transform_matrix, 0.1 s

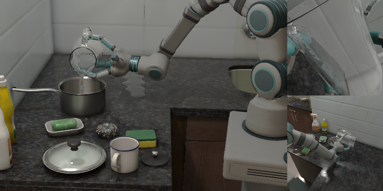R 716 -253 161, 100 -4 4, -6 -85 53, 126, tips 0 -65 178, 67 36 179, -74 24 178. Camera 135 1433 763, 19 -90 -39, -98 -21 2
matrix: -0.016 -0.056 0.998 0.716 0.527 -0.849 -0.039 -0.253 0.850 0.526 0.043 0.161; gripper: 0.126; thumb: 0.000 -0.065 0.178; index: 0.067 0.036 0.179; middle: -0.074 0.024 0.178

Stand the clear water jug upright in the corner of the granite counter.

matrix: -0.003 -0.048 0.999 0.716 0.478 -0.877 -0.041 -0.255 0.878 0.478 0.025 0.157; gripper: 0.111; thumb: 0.000 -0.053 0.177; index: 0.037 0.021 0.175; middle: -0.036 0.021 0.175
